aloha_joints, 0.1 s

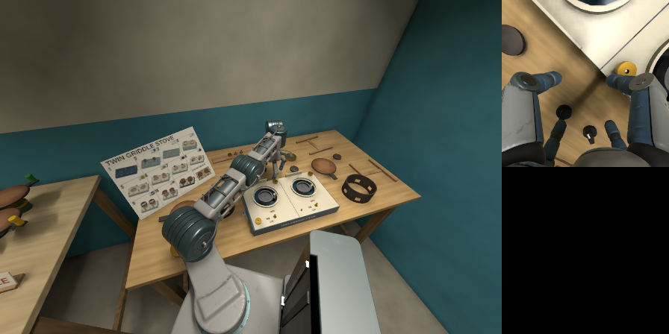R joints 43 71 73 17 -43 90 -100, 13 -615 72, 0 1 -100, 87 49 0, 110, tips 0 -65 158, 59 0 157, 0 64 157, -64 0 158. Torso joints 595. Base. Head -77 42. Camera -41 80 724, 17 -72 -67, -97 -22 0
[0.751, 1.241, 1.278, 0.293, -0.757, 1.576, -1.743, 0.68, 0.000, -0.065, 0.158, 0.059, 0.000, 0.157, 0.000, 0.064, 0.157, -0.064, 0.000, 0.158, 0.595, 0.000, 0.000, 0.000, -1.344, 0.739]

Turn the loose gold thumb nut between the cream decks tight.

[0.754, 1.293, 1.278, 0.293, -0.800, 1.571, -1.772, 0.69, 0.000, -0.064, 0.158, 0.056, 0.000, 0.157, 0.000, 0.064, 0.157, -0.064, 0.000, 0.158, 0.595, 0.000, 0.000, -0.004, -1.344, 0.739]
